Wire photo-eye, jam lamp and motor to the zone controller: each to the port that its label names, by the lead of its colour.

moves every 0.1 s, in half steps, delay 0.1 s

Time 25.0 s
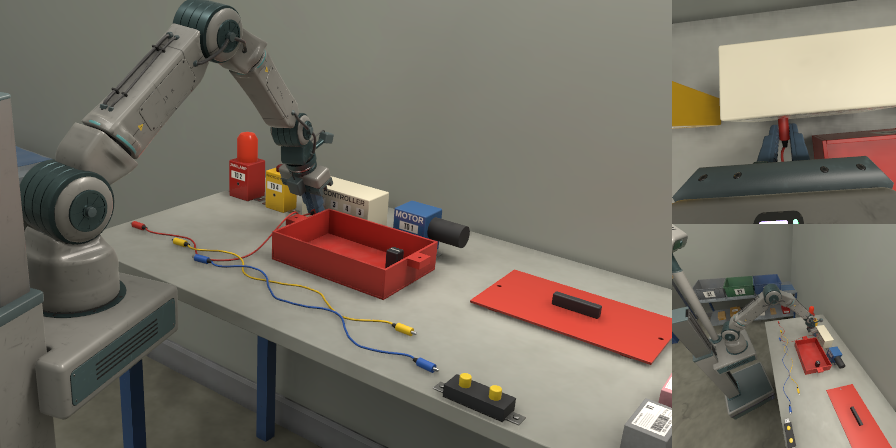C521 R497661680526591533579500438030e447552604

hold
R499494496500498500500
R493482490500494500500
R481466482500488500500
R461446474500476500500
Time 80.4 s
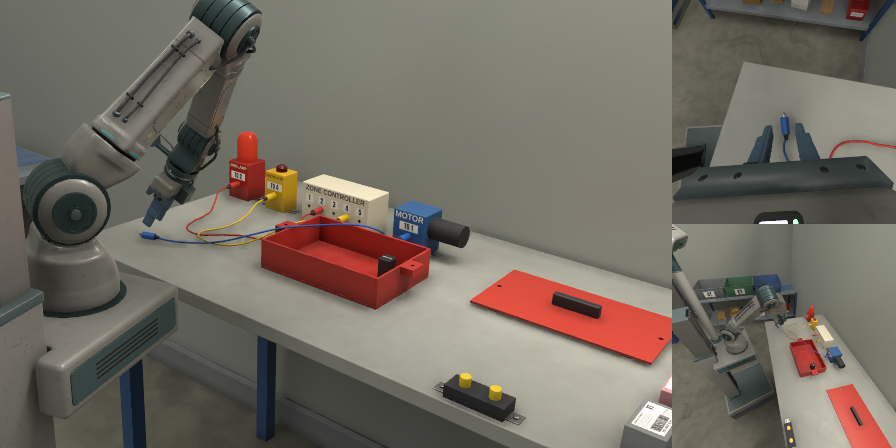C521 R409660652453587517535500594031e457545585

hold
hold
R497506500500498500500
R494514503
R492526506
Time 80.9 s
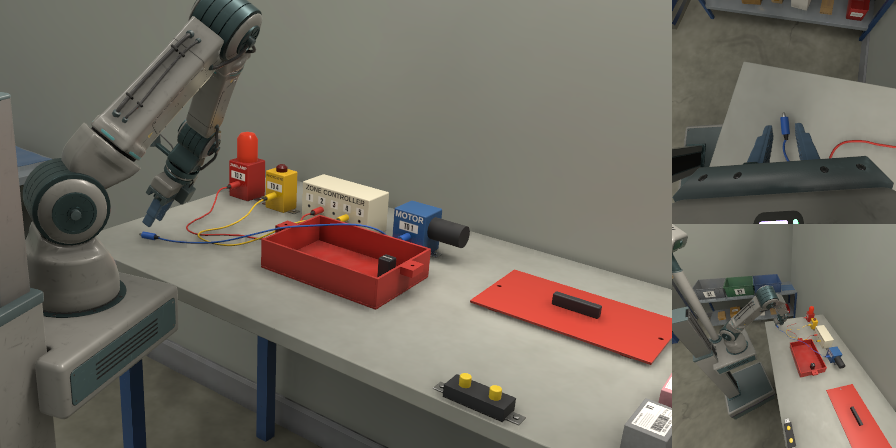C521 R409661652453587517535500594031e457546586

R492534506
R494536503
R497532500
R499520499
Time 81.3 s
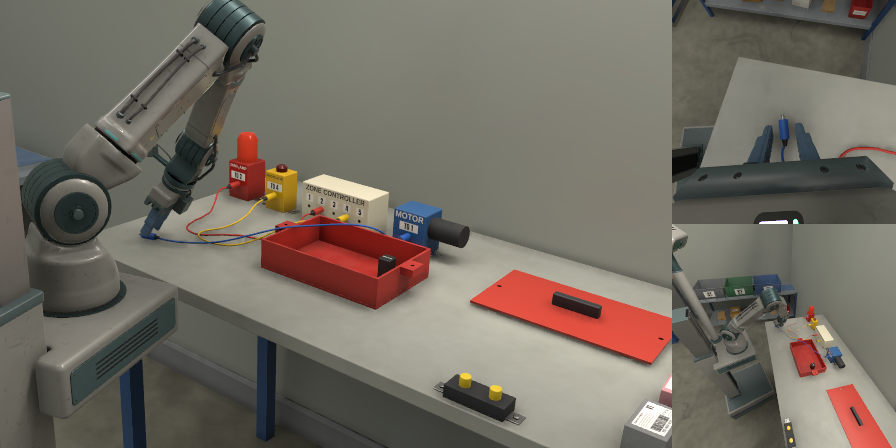C521 R408667653453587517534500594031e458550590

R501512499
hold
R500504500
hold
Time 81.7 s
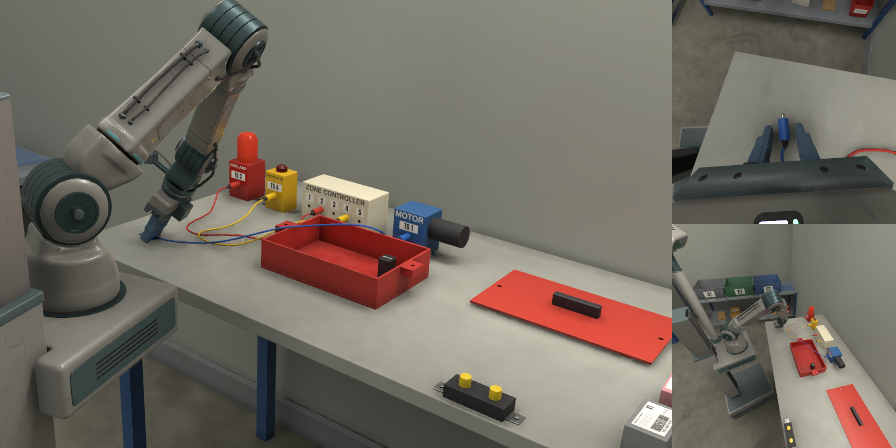C521 R408670653453587517534500594031e459552592

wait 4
R500504500500498500469
hold
hold
hold
R500496500500504500500
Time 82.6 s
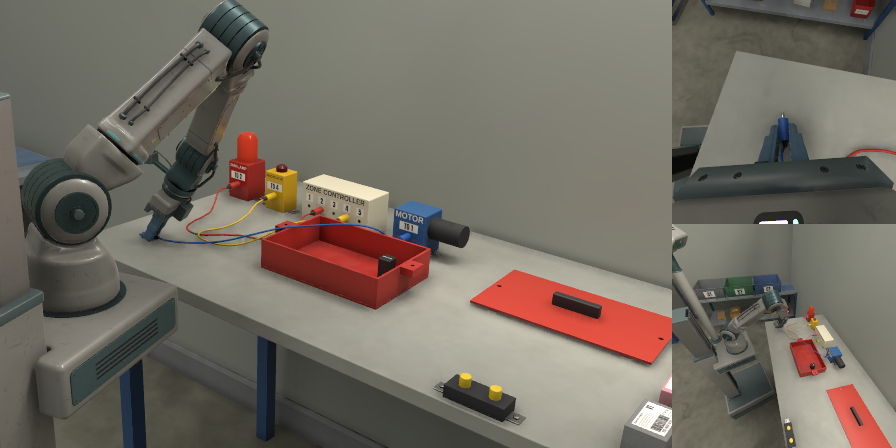C521 R408670653453587516533500594013e459552592

R500480503500510500500
R509454506500522500500
R524430510500540500500
R547434518500554500500
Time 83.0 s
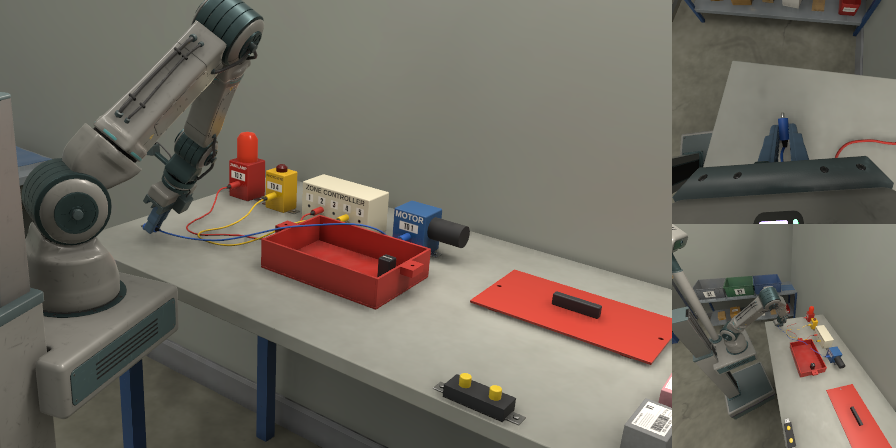C521 R409664654455587522544500590013e457548589

R573458526500562500500
R592480531500564500500
R604492534500566500500
R605496532500566500500
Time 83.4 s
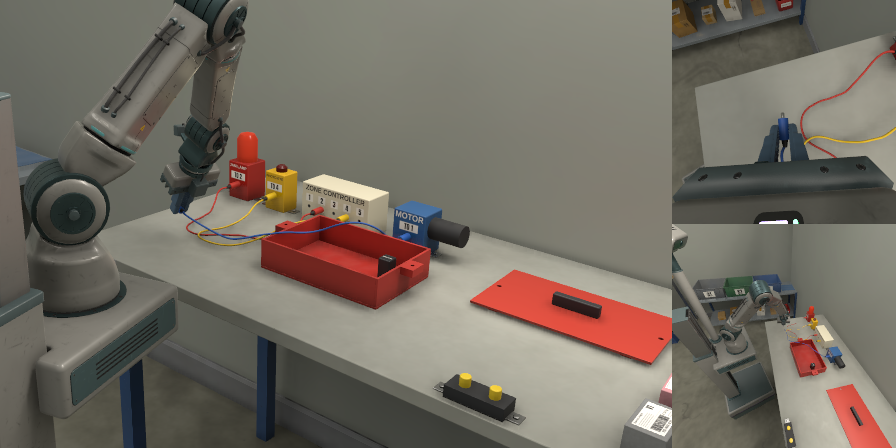C521 R425655659470587539579500561013e452539580

R605498532500566500500
R605498529499568499500
R607498528499568499500
R605498529499566499500
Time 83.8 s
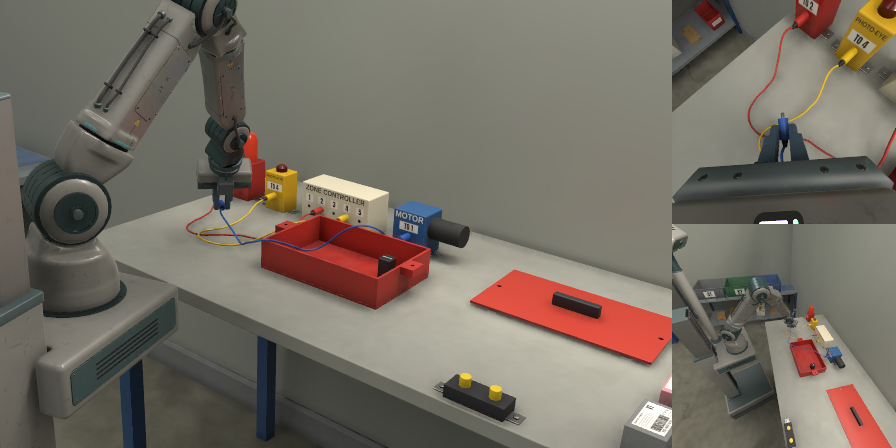C521 R448655666492587549599500516013e448536581

R607498528499566499500
R607502528499566499500
R604508528499566499500
R594518532500560497500
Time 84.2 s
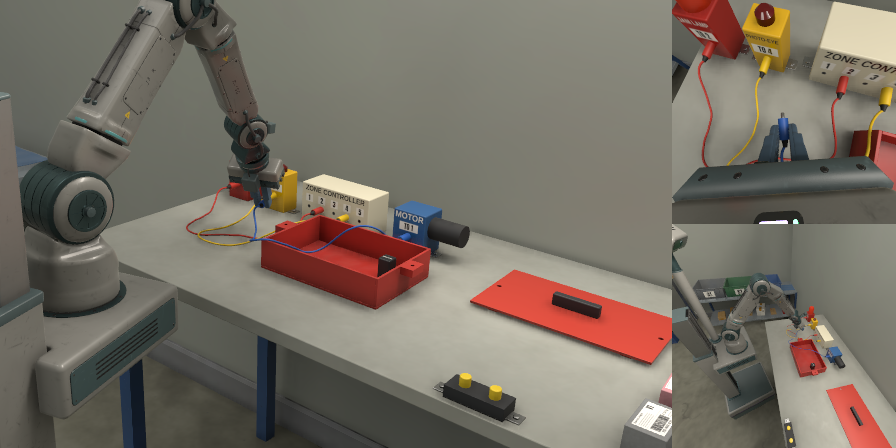C521 R470654672516587547595501468013e438536592

R574528536500548497500
R549530530499532499500
R526524519500516500500
R511514508500506500500
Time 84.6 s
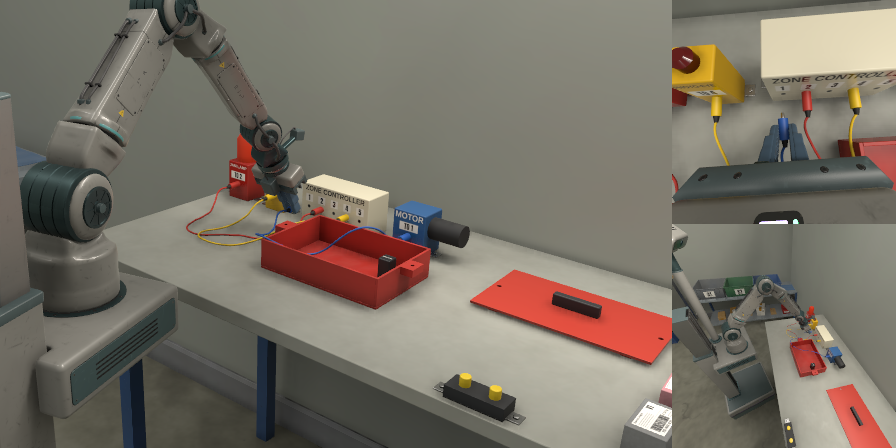C521 R484659679530587540580500440013e428544608

R504510501500502500500
R500504503
hold
R500500500
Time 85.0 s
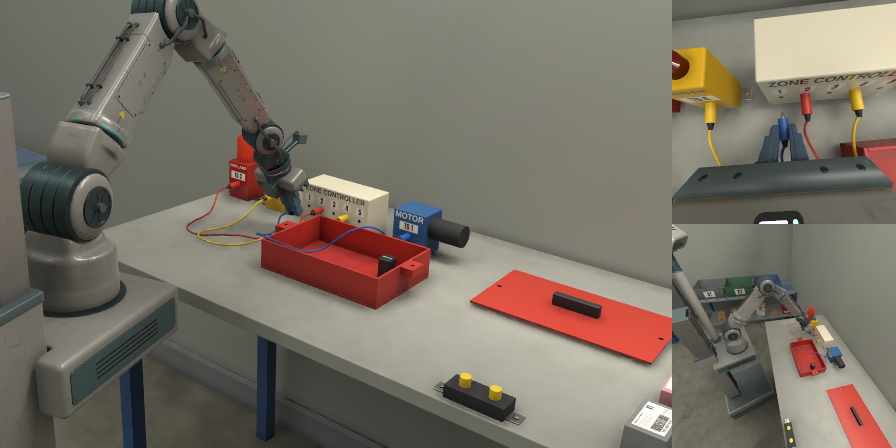C521 R485661679530587539579500439013e428547611

hold
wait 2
R506500508
R512500517
R513500518
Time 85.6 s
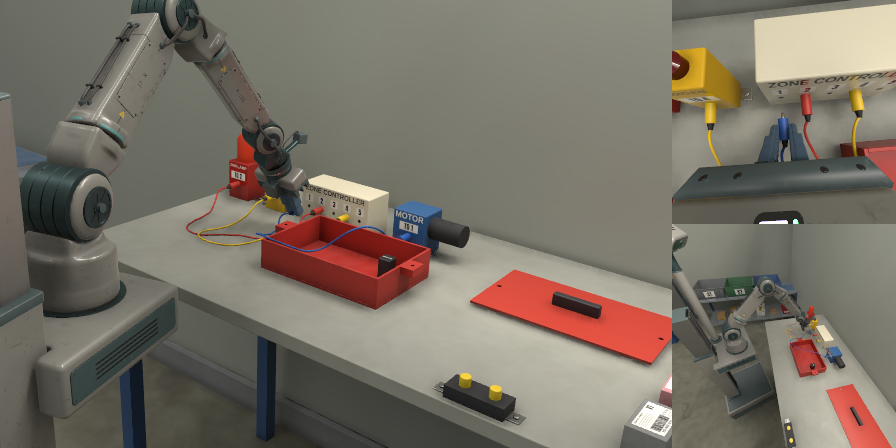C521 R486661680530587539579500439013e428547611

R513498515
R512498514
R510500513
R509500511
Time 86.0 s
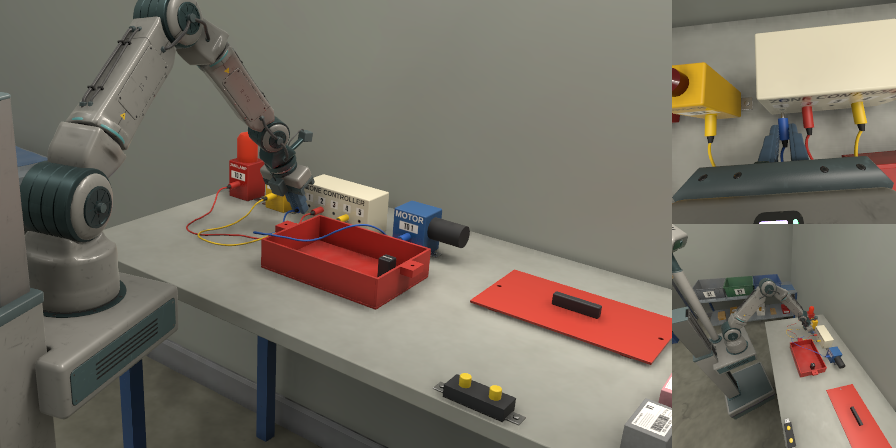C521 R489661684530587539579500439013e429550613

R510500513
R513500515
R514500517
R516500518
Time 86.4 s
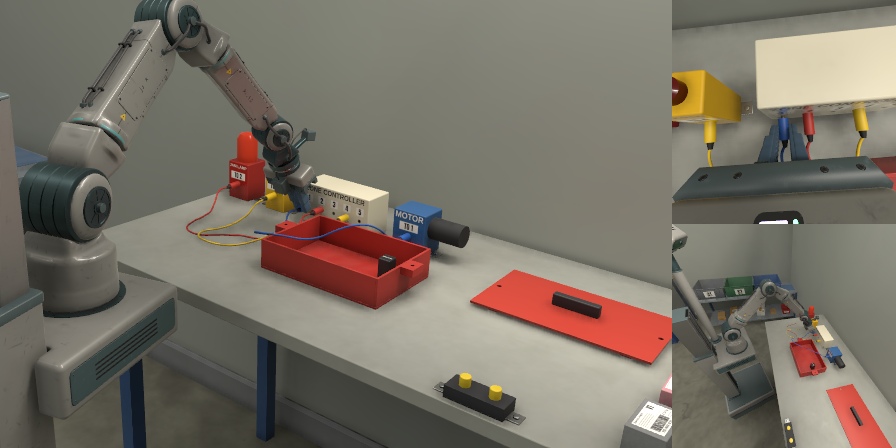C521 R490661685530587539579500439014e429551615

R513500515
hold
hold
R506500508
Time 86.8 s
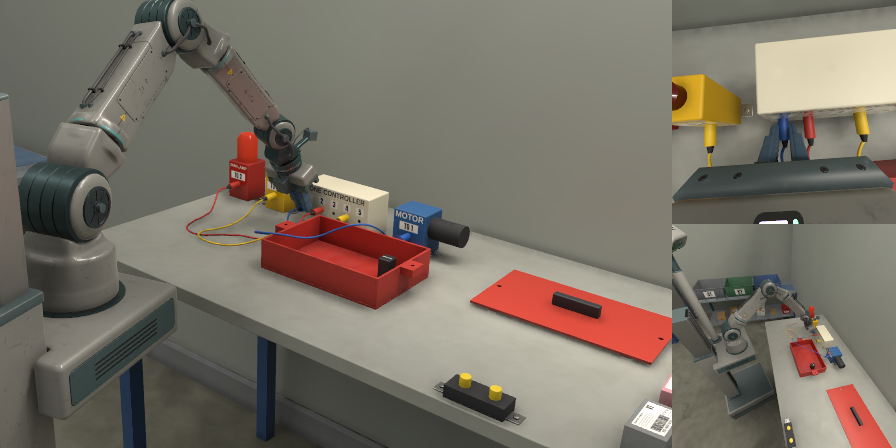C521 R490661686529588538579500439014e429552615

R501500501
R499500499
R499500496
hold
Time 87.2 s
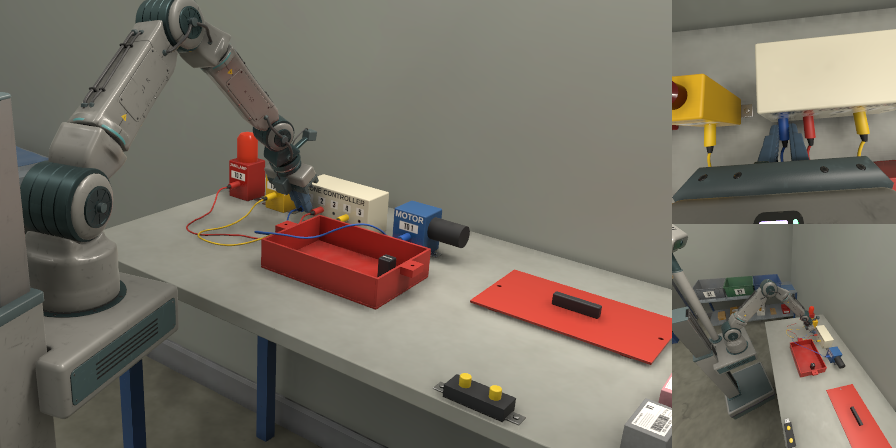C521 R490661686530587539579500439014e429551615

hold
R497498497500500500517
hold
hold
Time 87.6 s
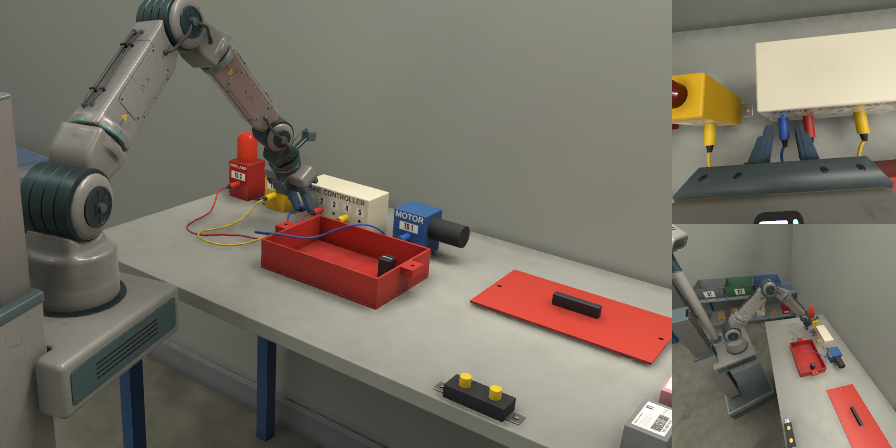C521 R490661686530587540579500439031e429551614

hold
R499500499
R496488493
R491472489e479480490
R481448476
